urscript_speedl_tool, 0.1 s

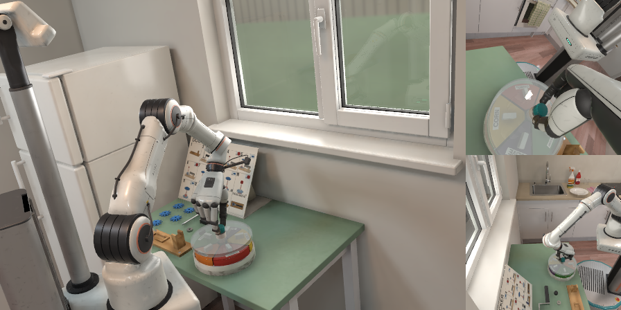R -170 825 1461, -1 100 1, -35 1 -93, 16, tips 21 41 176, 22 93 178, 10 64 89, -14 60 80, -32 59 72. Base. Camera 957, -5 36 93, 99 15 0

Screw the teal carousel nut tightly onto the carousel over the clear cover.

speedl(in_tool([0.002, 0.003, 0.000, 0.01, -0.03, -1.14]), a=5)
rq_move(254)
set_thumb([0.000, 0.000, 0.000])
set_index([0.000, 0.000, 0.000])
set_middle([0.000, 0.000, 0.000])
set_ring([0.000, 0.000, 0.000])
set_little([0.000, 0.000, 0.000])
set_base([0.000, 0.000, 0.00])
